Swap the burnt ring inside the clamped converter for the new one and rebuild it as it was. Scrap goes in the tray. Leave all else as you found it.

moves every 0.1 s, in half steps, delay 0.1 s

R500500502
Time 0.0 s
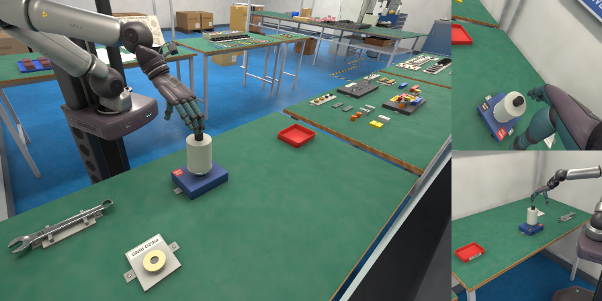C535 R473580396500600500589500454096t515488623i521606624m504606625r487607622l472604602e360514414

R498500500
R496500497 B500502500
R493498495 B501504500
R491498493 B501506500
R489498488 B502507500
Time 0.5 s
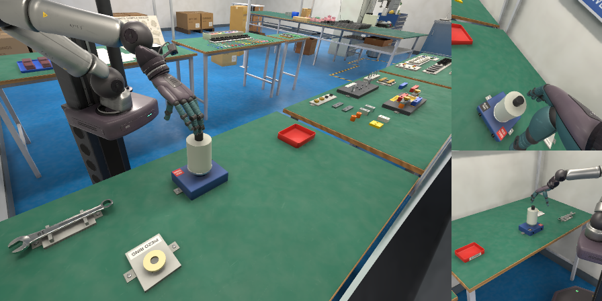C535 R473580396500600500589500454096t515488623i521606624m504606625r487607622l472604602e360514414

R486500486 B502509500
R484500482 B503510500
R481500479 B503512500
R479498477 B503513500
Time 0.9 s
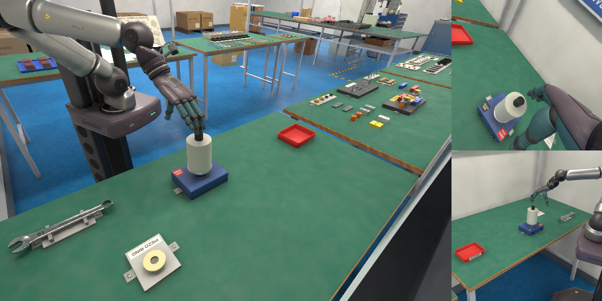C535 R474580396500600500589500454096t515488623i521606624m504606625r487607622l472604602e361516417

R477498477 B503514500
R475498474 B503514500
R474500472 B503515500
R474500470 B503515500
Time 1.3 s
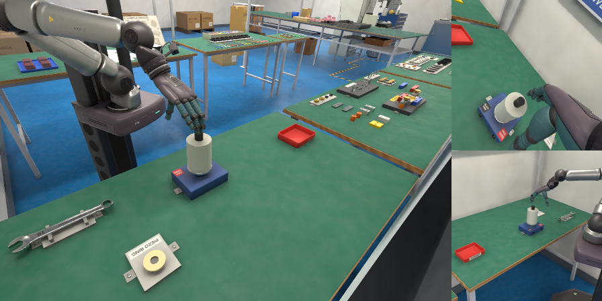C535 R474580397500600500589500454096t515488623i521606624m504606625r487607622l472604602e361518421

R474498470 B503516500
R474498470e477524493 B503516500
R474498470 B504516500
R474500470 B504515500
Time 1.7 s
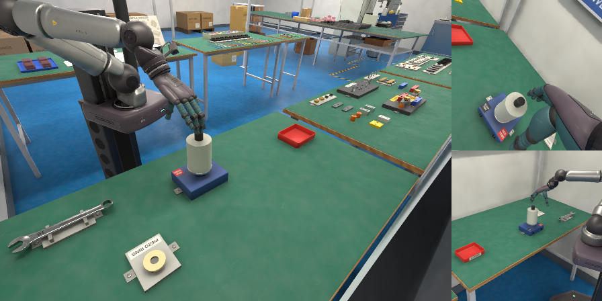C535 R474580397500600500589500454096t515488623i521606624m504606625r487607622l472604602e362521426

R476500470 B503515500
R475500474 B503514500
R477498477 B503513500
R479500477 B503511500
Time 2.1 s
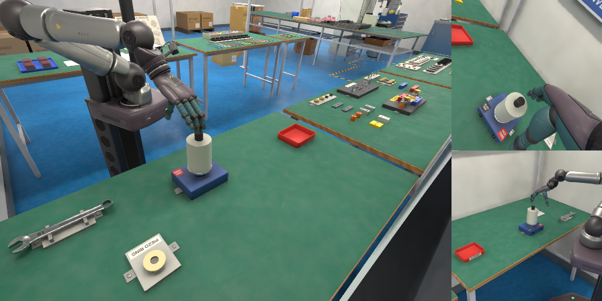C535 R474580397500600500589500454096t515488623i521606624m504606625r487607622l472604602e362525430

R483500479 B502510500
R484500484 B502509500
R486498486 B501507500
R489498490 B501506500
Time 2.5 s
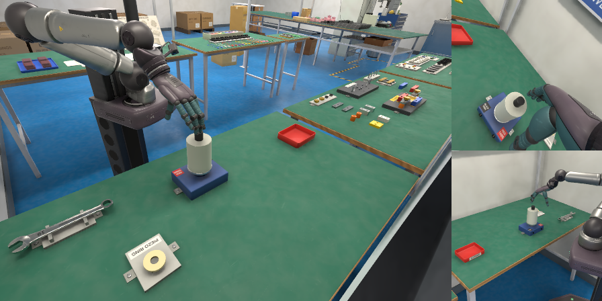C535 R473580397500600500589500454096t515488623i521606624m504606625r487607622l472604602e363527433

R491498493 B501504500
hold
R498500498
hold
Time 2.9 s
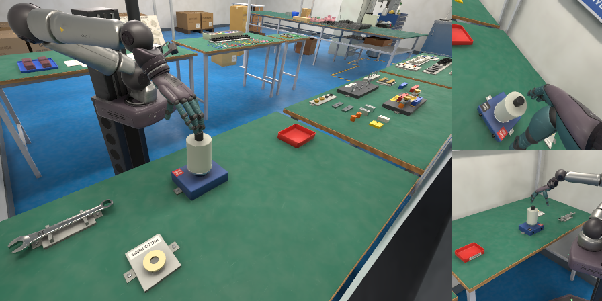C535 R473580396500600500589500454096t515488623i521606624m504606625r487607622l472604602e364528435

hold
hold
hold
Re511466526
Re525432552
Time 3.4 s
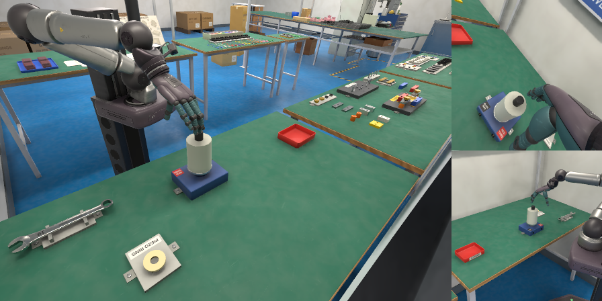C535 R473580396500600500589500454096t515488623i521606624m504606625r487607622l472604602e363528435

Re538412572
Re546414575
Re551422572
Re555430568
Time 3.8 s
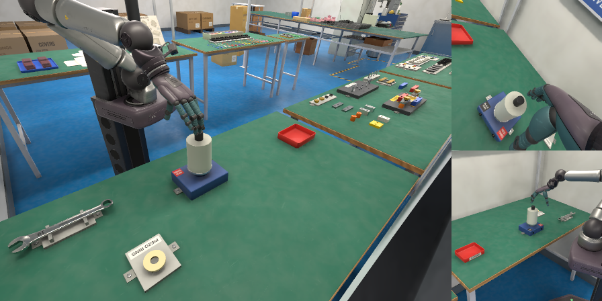C535 R473580396500600500589500454096t515488623i521606624m504606625r487607622l472604602e369515445

Re558436565
Re560444561
Re563450557
Re563458555
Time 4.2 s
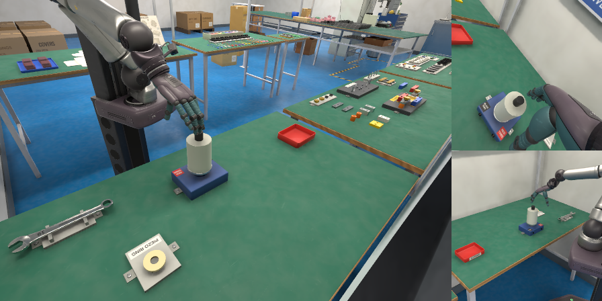C535 R473580396500600500589500454096t515488623i521606624m504606625r487607622l472604602e379504456

Re564462551
Re564468549
Re564472545
Re565476543
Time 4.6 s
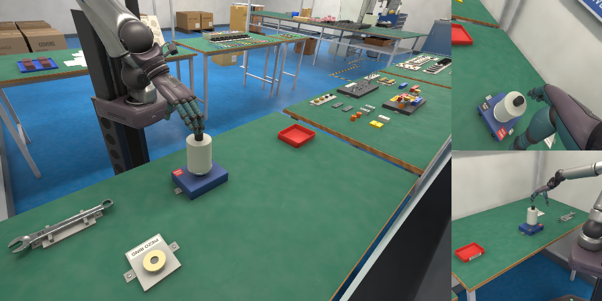C535 R473580396500600500589500454096t515488623i521606624m504606625r487607622l472604602e389497465

Re550484531
hold
hold
hold
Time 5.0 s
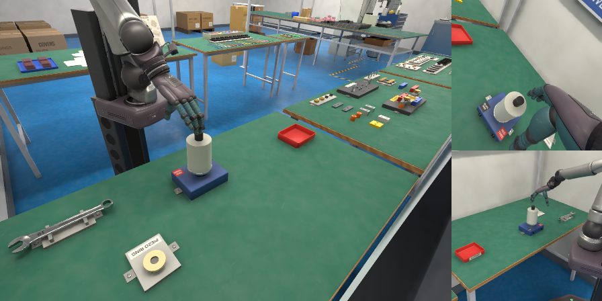C535 R473580396500600500589500454096t515488623i521606624m504606625r487607622l472604602e398494471

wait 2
Rr500499500
Ri501500500m501500500r500480501l501492504
Ri502500500m502500500r501448487l503463506
Ri502500500r502437457l507439486
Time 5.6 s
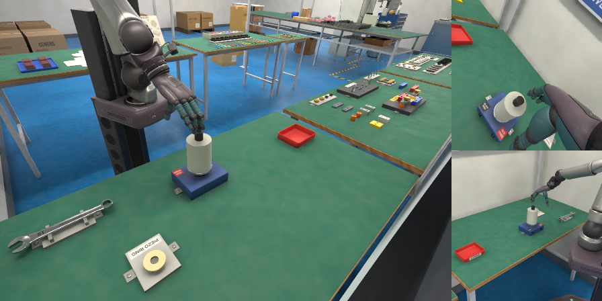C535 R473580396500600500589500454096t515488623i522605624m504606625r487594623l472599605e398494471

Rr502458447l506446460
Rr502486460l505473456
Rr501499487l501496473
Rr500500498l500500491
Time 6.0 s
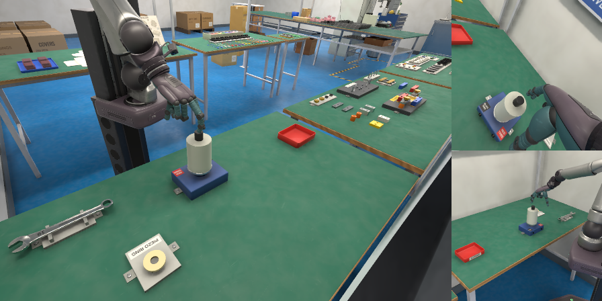C535 R473580396500600500589500454096t515488623i523606624m506606625r490540569l479538567e398494471

R500500500500502500500t500504501i501496501m500495500r500500497l500501495
R512504498500514500500t500513504i500490503m500493501
R525510497500528500500t500504501i500497501m500496500
R537514495500542500500l500500499
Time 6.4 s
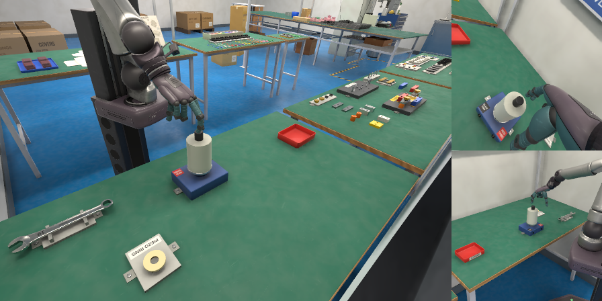C535 R474581396500600500587500450090t515495625i524599626m506601626r490540566l479539560e399494471

R543516496500548500500
R539516495498546500500
R531520496498538500500
R521528497498524498500
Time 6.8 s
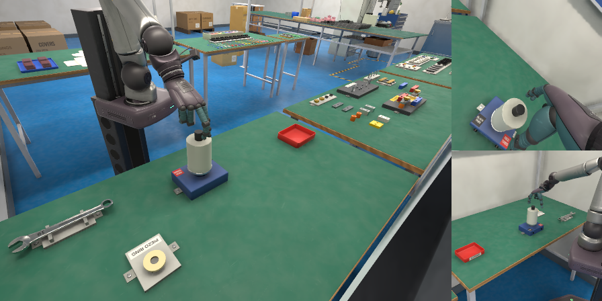C535 R481584395499600500571501429094t515493624i523601626m506601625r490540566l478539560e407493472

R514540498
R508548499
R504550501
R500542502
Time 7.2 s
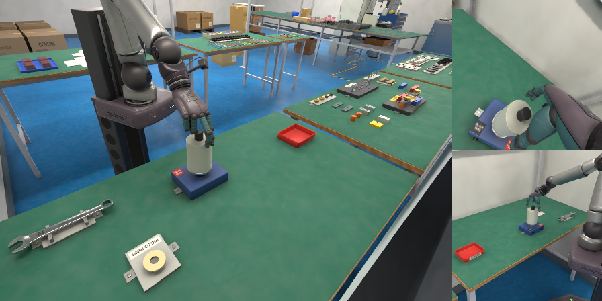C535 R484591394500600500565500424094t515493624i523601626m506601625r490540566l478539560e410493468

R498528502
R498516500
hold
hold
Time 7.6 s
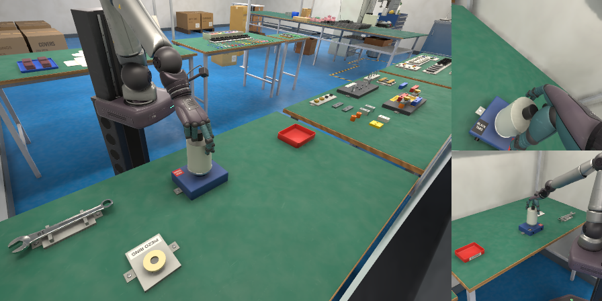C535 R484596394500600500565500424094t515493624i523601626m506601625r490540566l478539560e411494465

hold
R498498502
hold
Rt500505500i500496500m500495500
hold
Rt500505500i500496500m500495500
Rt500505500i500497500m501495500
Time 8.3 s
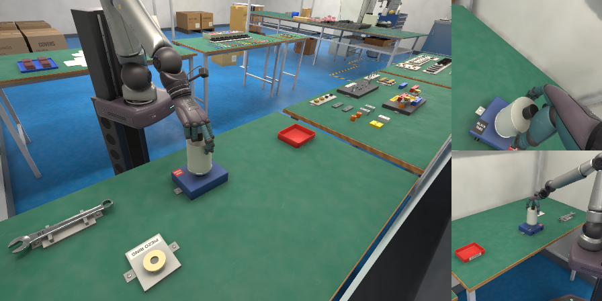C535 R484596394500600500565500424085t515497624i523597626m506597625r490540566l478539560e411494465

Rt500505500i500496500m501495500
Rt500505500m500495500
Rt500505500i500497500m500495500
Rt500501500i500497500m500495500
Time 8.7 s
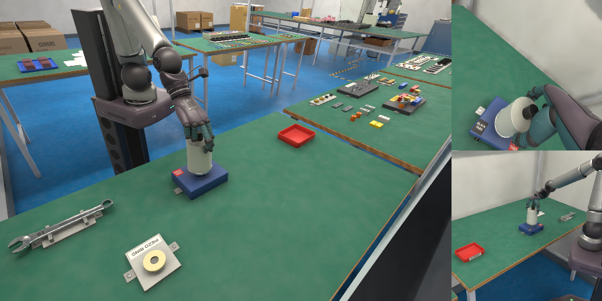C535 R484596394500600500565500424075t515502624i523593626m506591625r490540566l478539560e411494465

Rt500499500i500497500m500495500
Ri500497500m500501500
Ri500497500m500501500
Ri500497500
Rt500510500i500497500m500495499
Rt502534497i499486500m500484498r500500498l501500498
Rt504553488i499474498m499474494r500500497
Rt505558483i498470496m499471493r500500497l501500497
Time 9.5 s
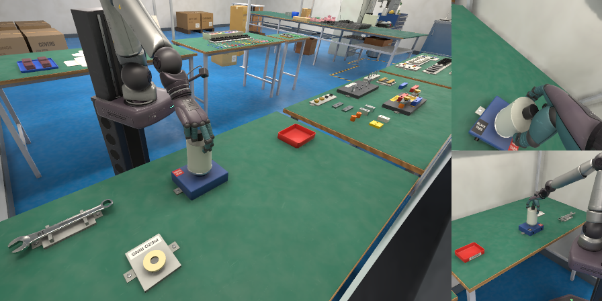C535 R484596394500600500565500424070t515504624i523589626m506588625r490540566l479539559e411494465

R500494500t505558481i498468495m499470492r500500497
R498488500m500469492r500500497l501500497
R498480500t506557481r500500497
R500472500r500500497l500500498
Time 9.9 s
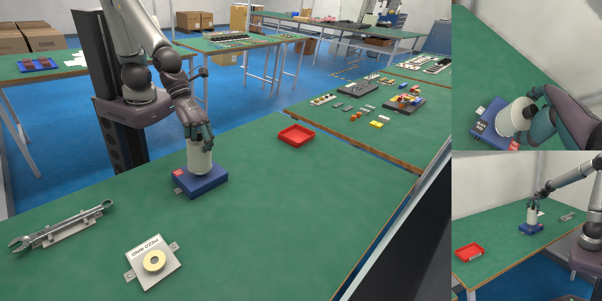C535 R483596395500600500565500424067t514506625i524588626m506588625r490540562l479539556e411494465

R500466502r500500497l500500498
R497472504
R498472502r500501498l500501498
R498464500
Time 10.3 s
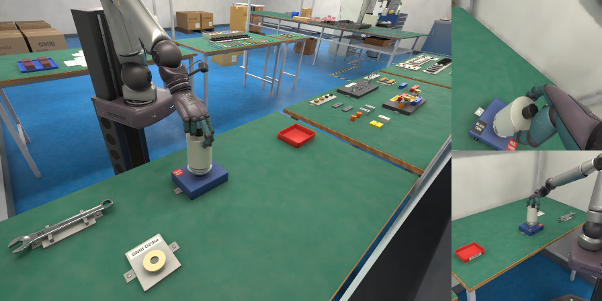C535 R483591395500600500565500424067t515506625i525588626m507588625r491540558l479539553e410494468

R498446500
R498428502t507558481r499501499l500501499
R500416502
R500414502
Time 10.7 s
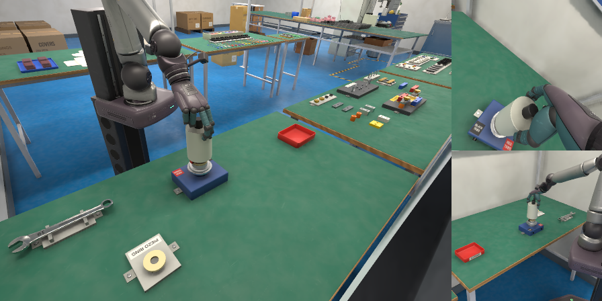C535 R483584394500600500565500424067t515506625i525588626m507588625r490541557l479541552e410493472

R500428500r500502499l500501499
R498450500
R498470502
hold
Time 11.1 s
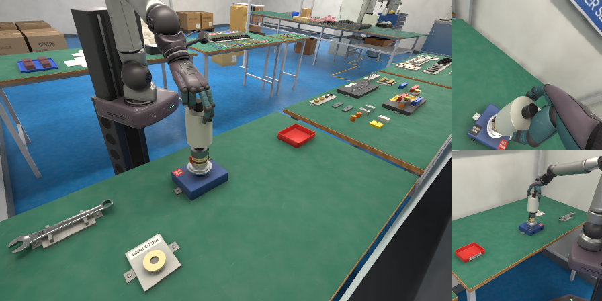C535 R484571394500600500565500424067t516506625i525588626m507587625r490542556l478542551e410492479

hold
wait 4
R496498499
hold
R496498499500502500500
